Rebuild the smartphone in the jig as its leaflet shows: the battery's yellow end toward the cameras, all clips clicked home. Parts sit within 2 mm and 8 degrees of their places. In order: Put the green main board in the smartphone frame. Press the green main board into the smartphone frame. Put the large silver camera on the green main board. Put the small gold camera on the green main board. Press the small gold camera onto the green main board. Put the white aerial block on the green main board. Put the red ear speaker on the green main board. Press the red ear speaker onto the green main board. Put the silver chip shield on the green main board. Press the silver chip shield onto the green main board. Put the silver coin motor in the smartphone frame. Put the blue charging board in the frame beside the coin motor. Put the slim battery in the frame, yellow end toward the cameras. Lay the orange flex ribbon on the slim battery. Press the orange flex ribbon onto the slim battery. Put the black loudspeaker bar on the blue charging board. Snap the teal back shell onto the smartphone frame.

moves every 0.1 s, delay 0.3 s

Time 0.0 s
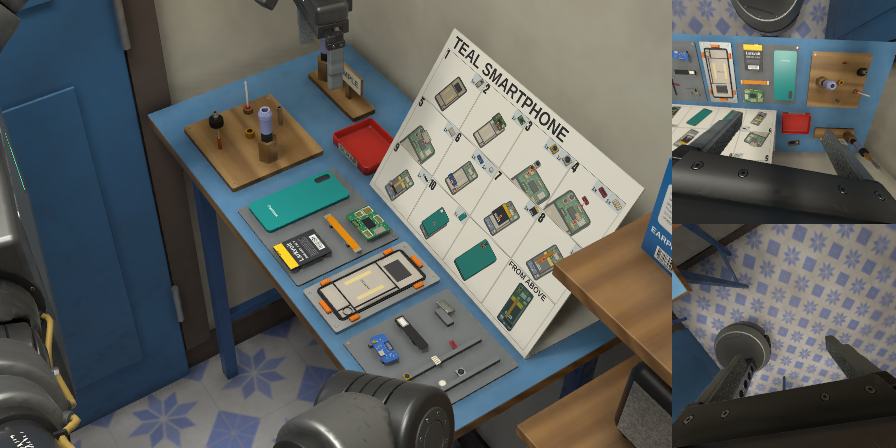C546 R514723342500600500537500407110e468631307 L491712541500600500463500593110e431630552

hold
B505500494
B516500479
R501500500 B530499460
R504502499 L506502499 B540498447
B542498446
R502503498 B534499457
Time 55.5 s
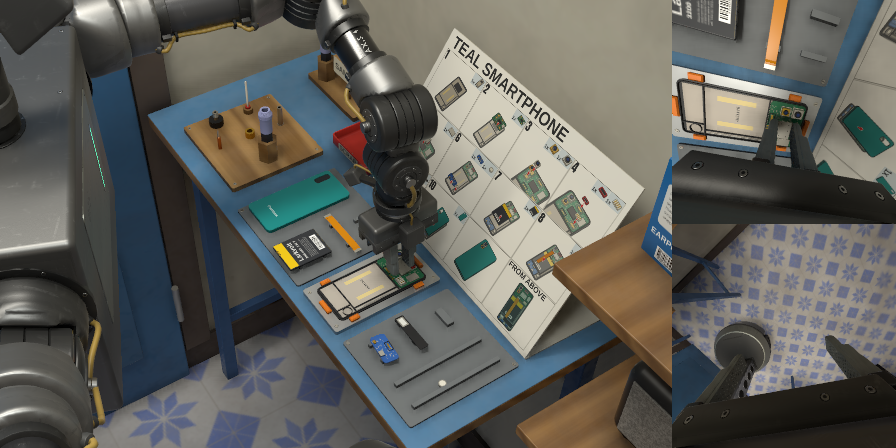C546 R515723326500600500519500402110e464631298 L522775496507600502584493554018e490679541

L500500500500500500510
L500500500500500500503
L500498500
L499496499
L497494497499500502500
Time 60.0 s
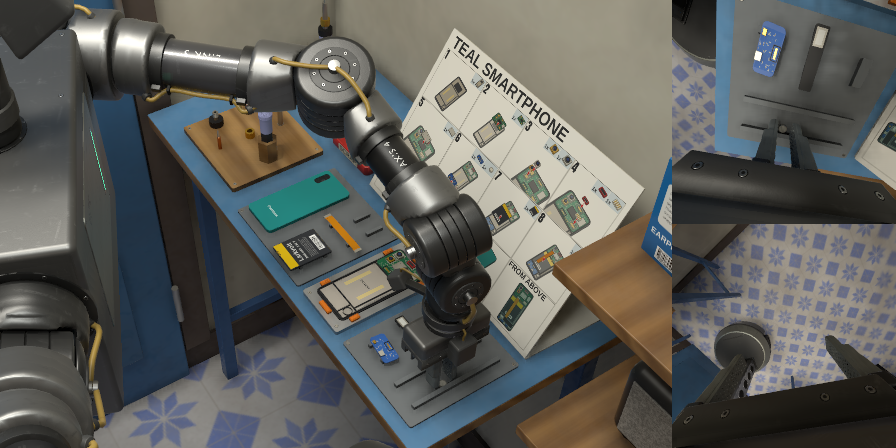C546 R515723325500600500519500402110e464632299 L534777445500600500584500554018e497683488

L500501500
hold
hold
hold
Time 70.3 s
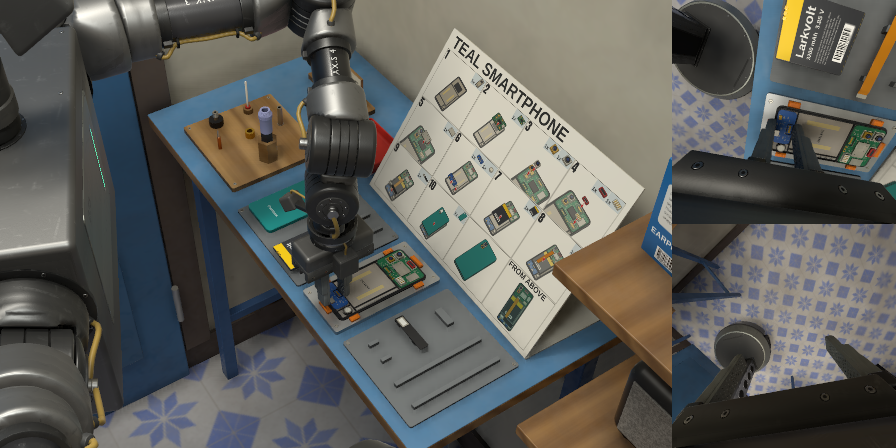C546 R515723325500600500519500402110e464631299 L496776482500600499584500554024e492680536

hold
hold
hold
hold
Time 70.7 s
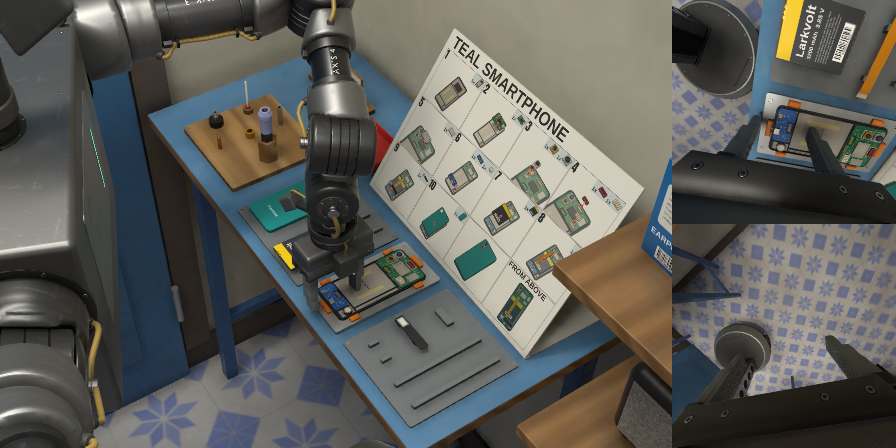C546 R515723325500600500519500402110e464631299 L496776482500600499584500554071e492680537

hold
L500496500
L500490500
L497486507
L491487517
L483492533
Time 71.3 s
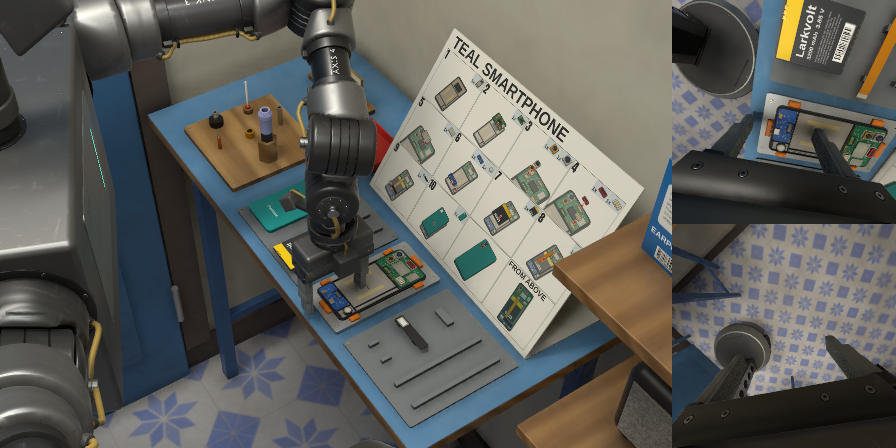C546 R515723325500600500519500402110e464631299 L496776482500600499584500554081e492680536

L474497549501500500500e477493544
L473502553
L477505544501501501500
L485506527
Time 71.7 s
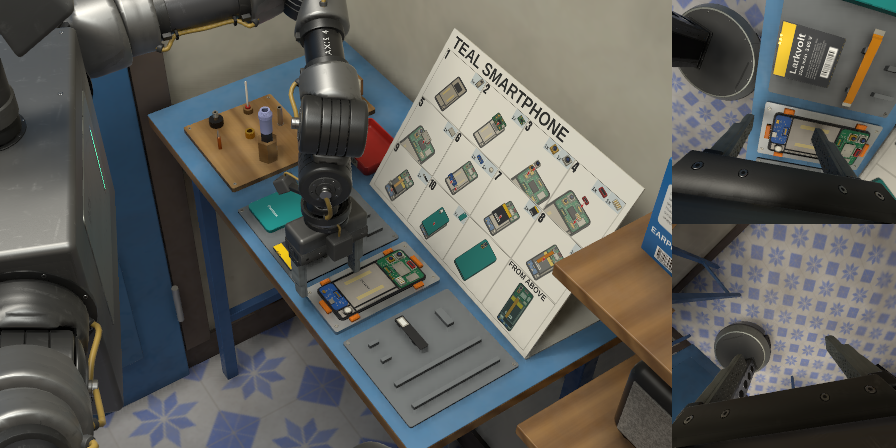C546 R515723325500600500519500402110e464631299 L493771488501600499584500554081e489676543

L493503512
L499501502500500500500
hold
hold
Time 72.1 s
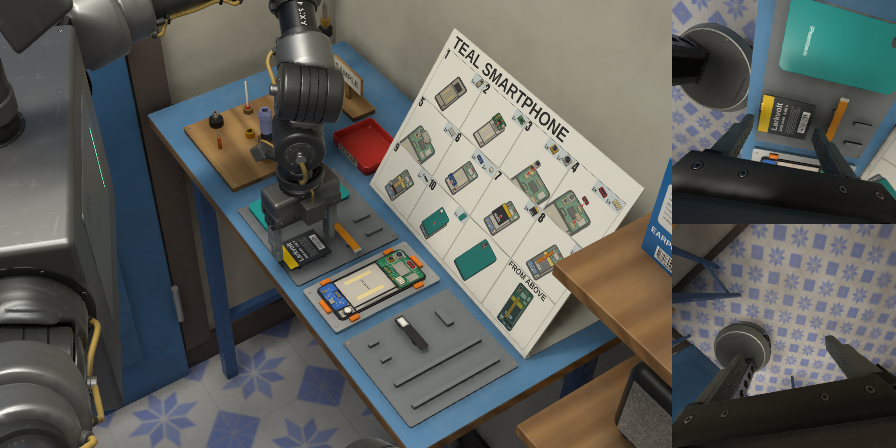C546 R515723326500600500519500402110e464631298 L484773505500600500585500553081e479676559

L500504500
L500507500
L500508500
L501506500
